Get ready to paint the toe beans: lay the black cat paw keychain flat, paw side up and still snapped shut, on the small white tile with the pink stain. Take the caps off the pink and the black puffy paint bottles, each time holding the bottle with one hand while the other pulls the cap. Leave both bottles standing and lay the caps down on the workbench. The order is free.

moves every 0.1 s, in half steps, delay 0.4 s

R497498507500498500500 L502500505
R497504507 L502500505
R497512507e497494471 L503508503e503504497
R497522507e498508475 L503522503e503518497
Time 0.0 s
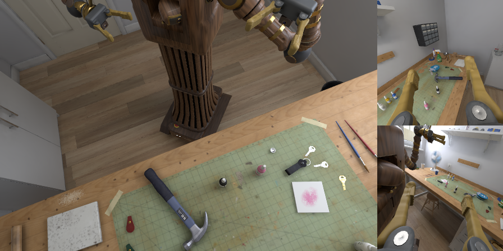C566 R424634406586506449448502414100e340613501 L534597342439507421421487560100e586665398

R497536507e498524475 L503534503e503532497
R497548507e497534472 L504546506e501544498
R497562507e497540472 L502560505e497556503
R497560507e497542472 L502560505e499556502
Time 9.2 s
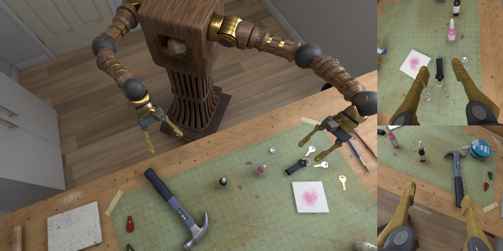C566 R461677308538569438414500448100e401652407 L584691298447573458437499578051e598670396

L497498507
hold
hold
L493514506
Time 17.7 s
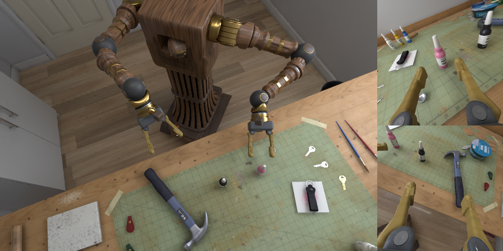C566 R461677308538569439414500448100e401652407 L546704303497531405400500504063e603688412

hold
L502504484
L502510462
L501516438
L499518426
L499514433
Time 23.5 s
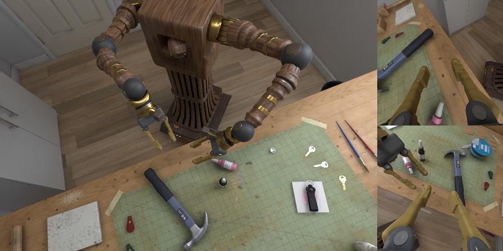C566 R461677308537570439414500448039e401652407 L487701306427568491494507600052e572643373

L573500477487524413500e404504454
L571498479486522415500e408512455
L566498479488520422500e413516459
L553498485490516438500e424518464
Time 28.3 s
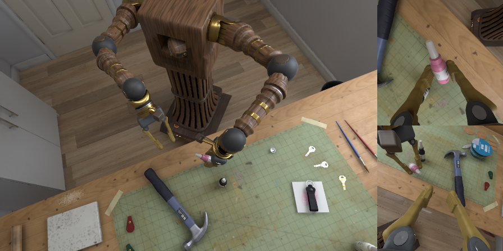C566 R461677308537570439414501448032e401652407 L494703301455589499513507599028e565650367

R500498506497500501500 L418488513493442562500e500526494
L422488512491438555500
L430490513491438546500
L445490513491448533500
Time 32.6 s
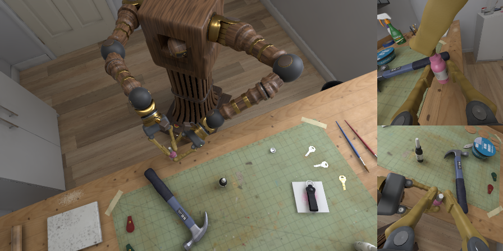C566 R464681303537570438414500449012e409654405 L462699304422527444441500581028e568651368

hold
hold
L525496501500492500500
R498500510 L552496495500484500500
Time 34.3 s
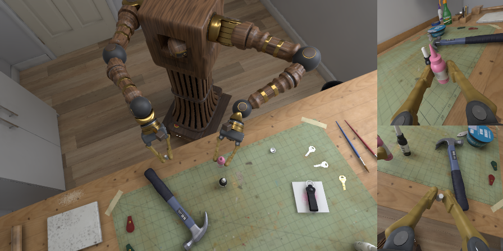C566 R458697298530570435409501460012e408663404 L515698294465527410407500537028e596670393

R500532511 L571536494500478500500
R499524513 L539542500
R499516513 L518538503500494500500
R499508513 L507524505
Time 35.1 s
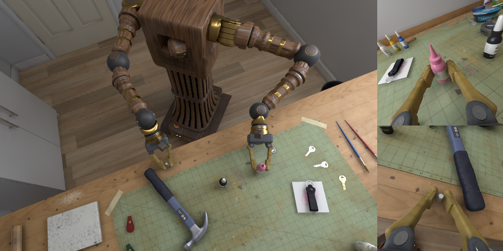C566 R456713297527570434407501463012e408670404 L545705290496527404400500504028e600677400

L503500503
R502496512500502500516 L503500503500500500535
hold
hold
hold
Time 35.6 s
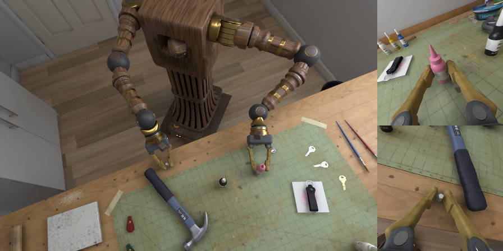C566 R456714297528570434407501463012e408671404 L545707290496527404400500504028e600677400

hold
hold
R498496510 L502498507
R497484512 L502494527
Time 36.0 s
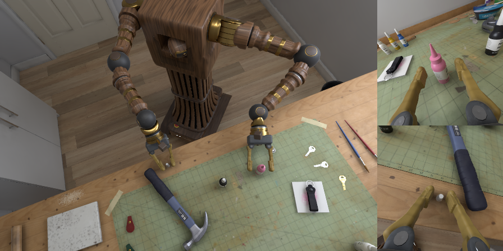C566 R456714297527570434407502463028e408671404 L545707290496527404400500504063e600677400

R497468514499500502504 L502488548
R500442522 L501484569
R502422527 L494482575500504500500
R506408533498494499500 L472486554502508501500
R513398537498488499500 L447490524502512501500
R520396542497484501500 L416492490503516499500
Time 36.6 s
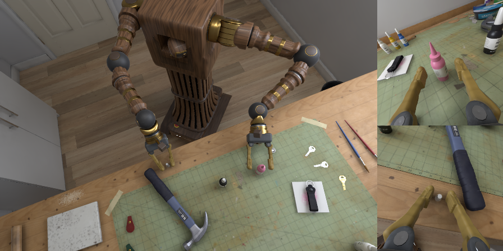C566 R455711297527571434407501463032e407668404 L545707294496527404400500504063e602681405

R523398546497482501500 L392494468503520499500
R522406543497484501500 L381496457504522500500
R519418538498486499500 L384496456504522500500
R516436530500488500500 L402498466504518500500
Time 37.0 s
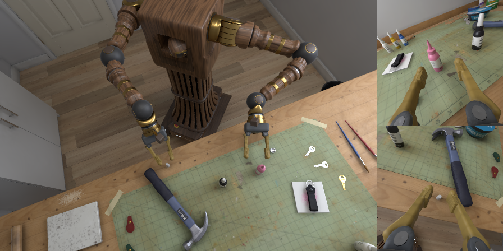C566 R456699300528570435408501461032e404662405 L541705302493528404400500507063e602683408

R512454524500492500500 L428498476502514501500
R508472518 L458498488
hold
L497496501500502500500
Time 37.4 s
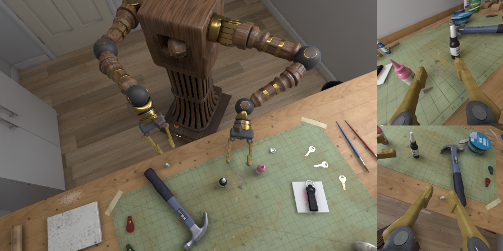C566 R460682307535569437412500452032e401653407 L520704294481530406402501520063e592666387

L503498503
hold
hold
hold
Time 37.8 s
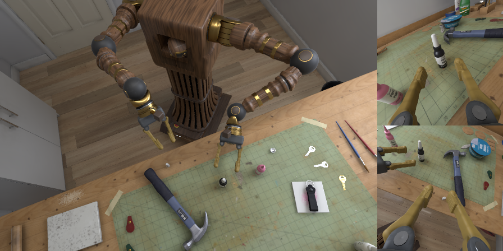C566 R461677309536569438414500450032e401652407 L513704291477530408403500524063e588663383

hold
L505498504
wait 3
L498502482
L493508463
L486514438
L481516428
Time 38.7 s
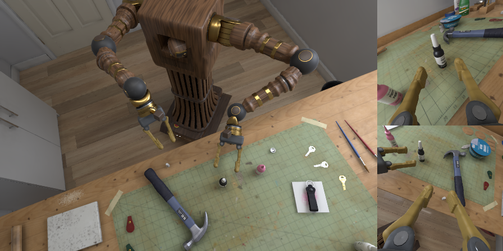C566 R461677309536569438414500450032e401651407 L513705291476531408403500525063e589663383

L484512431
L487508445
L492502467
hold
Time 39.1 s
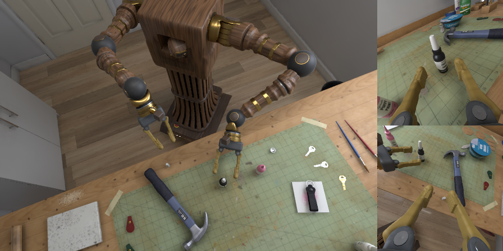C566 R461677309536569438414500450032e401651407 L511706284477531408403500525063e585661379

hold
L503498503500500500460
L503498503500500500460
L503498503500500500460
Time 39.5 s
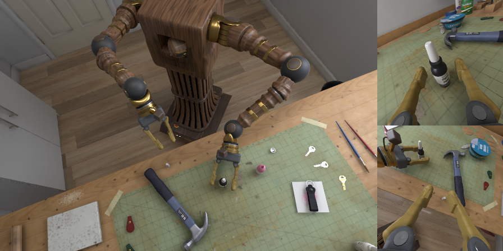C566 R461677309536569438414500450032e401651407 L509708275476531408403500525063e578659373

L503498503500500500467
hold
hold
hold
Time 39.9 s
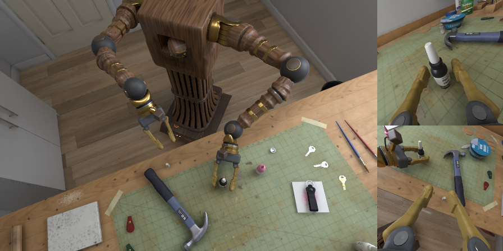C566 R461677309536569438414500450032e401651407 L509708275476531408403500525040e577659372

L503498503500500500494
hold
hold
L499474508501502498500
L492454516501506498500
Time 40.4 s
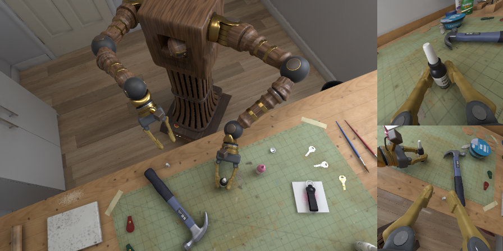C566 R461677309536569438414500450032e401651407 L509708275476531408403500525021e577659372

L465444529500516500500
L435454545500526500500
L401472560500540500500
L373486570500550500500e458484470
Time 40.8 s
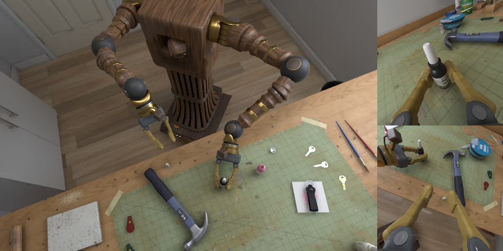C566 R461677308536569438414500450032e401651407 L508705275475531408403500526021e578658373

L360494578500558500500e446490462
L354498582500560500500e440494457
L358500582500558500500e438500456
L366500578500556500500
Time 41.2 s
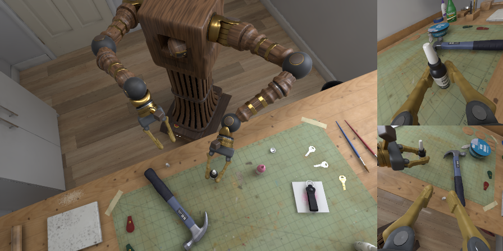C566 R461677309536569438414500450032e401651407 L494700284458531415410500544021e578656374

L391500564500546500500
L421500548500534500500e445504465
L456498530500520500500
hold
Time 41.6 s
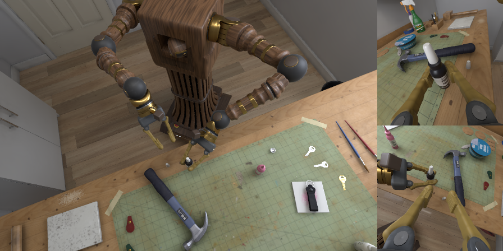C566 R461677309536569438414500450032e401651407 L470700296433531433429500571021e571654369

hold
hold
L501498503
hold
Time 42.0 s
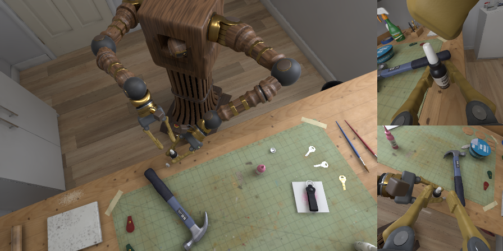C566 R461677309536569438414500450032e401651407 L460700302424531444441500581021e567654367

R505510498
R515532484
R520550478
R519558479
R511548489
hold
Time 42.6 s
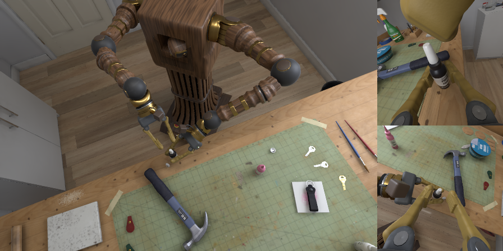C566 R461678308536569438414500449032e402652407 L459700302423531444441500581021e567654366

R502510505
hold
R501500509500500500468
hold
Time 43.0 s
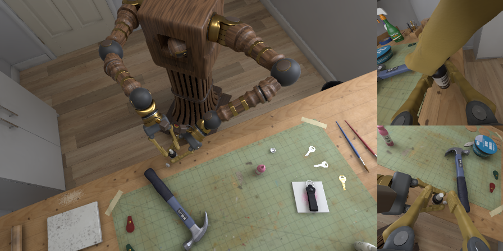C566 R464686304537570438414500449032e407657405 L459701302423531444441500581021e567654366

R501498509
hold
hold
hold
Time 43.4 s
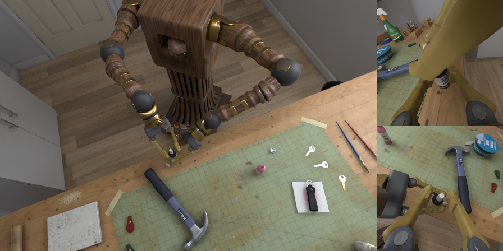C566 R464688303536569438414500449029e407658405 L459700302423531444441500581021e567654366

R501494509
R501488509
R501480509
R500476511
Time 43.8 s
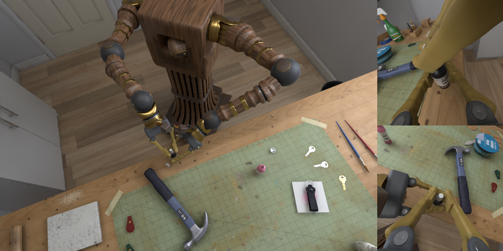C566 R464688303536570438414500449012e407658405 L459701302423531444441500581021e567654366

R500468511498500499500
R500458511
R499454513
R500458511
R500464511
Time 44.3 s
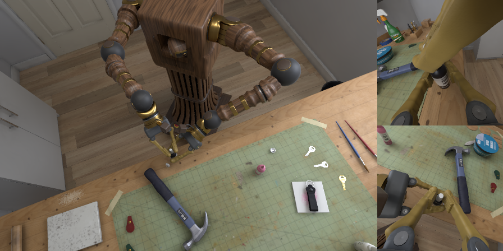C566 R464687303536570438414500449012e408656405 L459699302423531444441500581021e567653367

hold
R501490509
hold
hold
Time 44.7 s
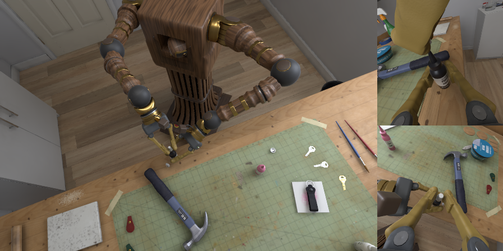C566 R464679303537569438414500449012e409653406 L459701302423531444441500581021e567654366

R500498511
L506496502
L523496492500492500500
R500500511 L545496479500482500500
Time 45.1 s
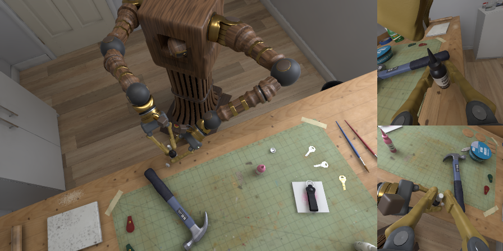C566 R464677303537569438414500449012e410652406 L459701302423531444441500581021e567654366

R505514510 L576494461500470500500
R506532511 L600494447500460500500
R513558511 L620494436500452500500
R515578512500498500500 L633496430500446500500e508496507
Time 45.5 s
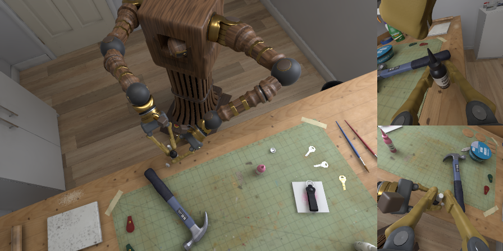C566 R464677303537569438414500449012e410652406 L462700301425531441438500579021e568654367

R516598513 L638496428500444500500e501494503
R516608513 L637494430498444499500e494494498
R515608512 L632496434498448499500e487498490
R513600511498500499500 L617502443498454499500
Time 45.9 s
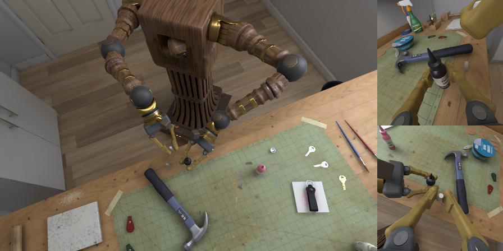C566 R466683304537569438414500449012e409655405 L477700292439531427423500564021e572654370

R508582512 L590520458500464500500
R505562510 L560536474500476500500
R501544509 L530544488
R501530509 L514538497
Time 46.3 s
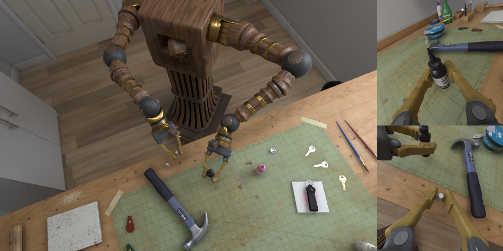C566 R468701304537569438414500449012e407663404 L499700280464531412408500538021e577653373

R501516509500500500500 L506524502500498500500
hold
hold
R501498509
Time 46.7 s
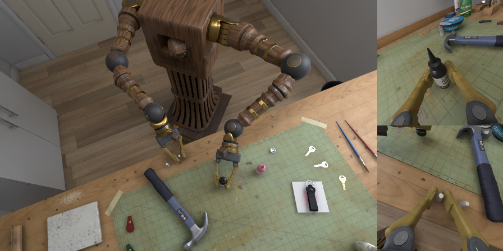C566 R469712304538569438414500449012e407669404 L508706275476531408403500525021e577656373

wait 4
L501498503
hold
hold
hold
R501498509500500500516 L503498503500500500540
L503498503500500500540
L503498503500500500540
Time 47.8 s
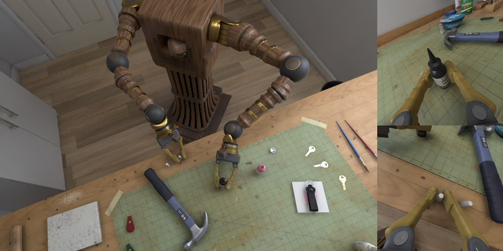C566 R469714304538569438414501448012e407671404 L508708275476531408403500525021e576658372

L501498503500500500531
hold
hold
R497496507 L504496506
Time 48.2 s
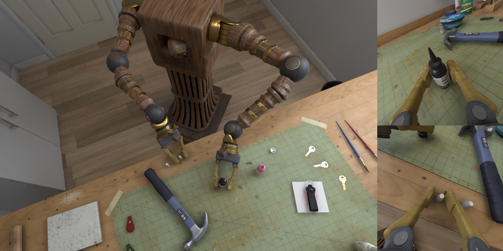C566 R469714305538569438414501448028e407671404 L509708275476531408403500525049e576658372

R494478509 L508494524
R493454512500500500517 L515488549500500500504
R490420524 L520474581504500500500
R485398537498500499540 L522462603510498497510e543506538
R476392549 L513444608522498494500e540502540
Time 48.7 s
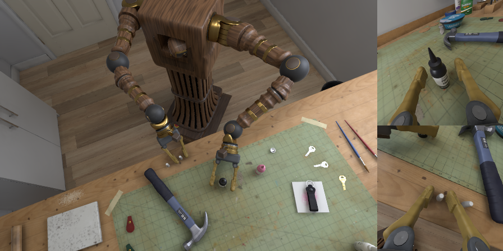C566 R469714305538569439414501448028e407670404 L508708275476531408403500525062e577658373

R472396555500500500517 L502434604534500490505e522498526
R474416550 L495438584536502491500
R480438539 L494450564532502491500
R488466525 L495470539
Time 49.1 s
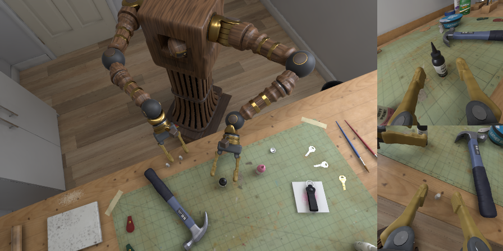C566 R467702307538569438414501448070e401662405 L511704288477534409403499525076e587660381

L498484521
R499494508
hold
hold
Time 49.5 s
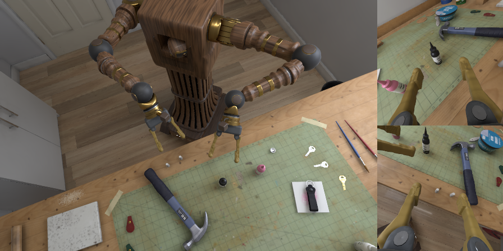C566 R463688314538569438414501448080e394655409 L510694301479551417403500525081e590660386

hold
hold
hold
hold
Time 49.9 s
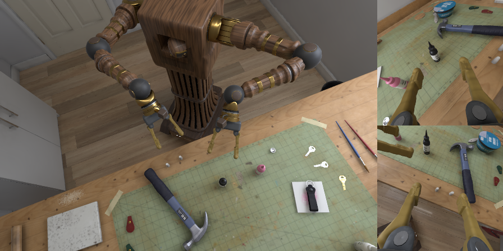C566 R462687315538569438414501448080e393655409 L510694302479553418403500525081e590659386

hold
hold
hold
hold
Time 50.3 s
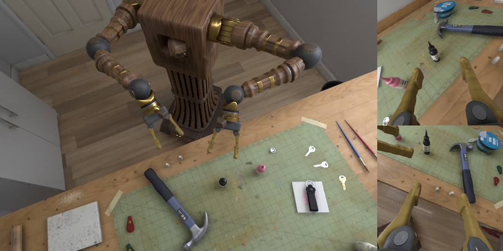C566 R462687315538569438414501448080e393655409 L510694302479553418403500525081e590659386

hold
hold
hold
hold
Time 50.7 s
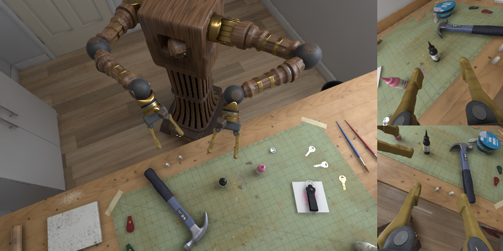C566 R462687315538569438414501448080e393655409 L510694302479553418403500525081e590659386

done
